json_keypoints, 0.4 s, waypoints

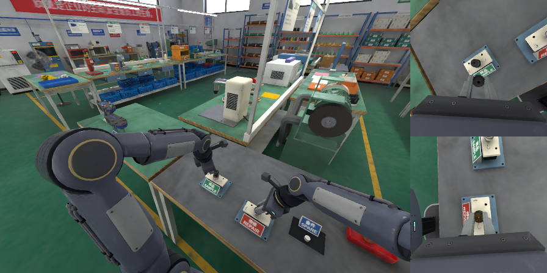R 438 82 93, 0 42 -91, 100 0 0, 18. L 432 324 165, 37 2 -93, -58 -77 -25, 24. Base. Camera 43 55 666, 66 50 -57, 61 -79 0
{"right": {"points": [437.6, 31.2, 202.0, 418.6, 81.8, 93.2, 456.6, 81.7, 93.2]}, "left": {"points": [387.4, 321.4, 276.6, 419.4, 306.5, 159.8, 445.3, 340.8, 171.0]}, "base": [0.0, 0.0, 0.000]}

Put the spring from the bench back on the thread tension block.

{"right": {"points": [437.5, 31.3, 193.2, 421.7, 81.9, 84.3, 453.7, 81.8, 84.3]}, "left": {"points": [387.6, 321.5, 276.5, 421.8, 309.5, 160.7, 443.2, 338.0, 169.9]}, "base": [-0.2, -0.2, 0.000]}
